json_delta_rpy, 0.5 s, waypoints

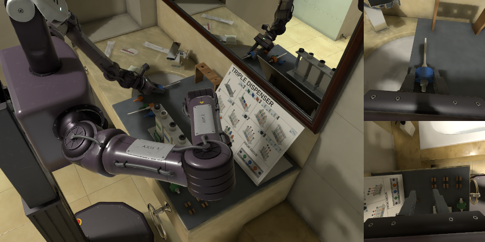R 440 -273 229, 24 -20 -95, -97 -3 -23, 35. L 537 357 42, 79 0 -61, 0 -100 0, 35. Base. Camera 31 -716 1080, 35 58 -73, 87 -50 1

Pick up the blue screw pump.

{"right": {"position": {"x": 0.0, "y": -0.2, "z": 0.0}}, "left": {"position": {"x": 42.0, "y": -85.7, "z": 51.9}, "rotation": {"roll": -3.0, "pitch": 17.3, "yaw": -3.0}, "grip": 0.00}, "base": {"forward": 0.1, "left": 0.1, "turn_left": 0.0}}
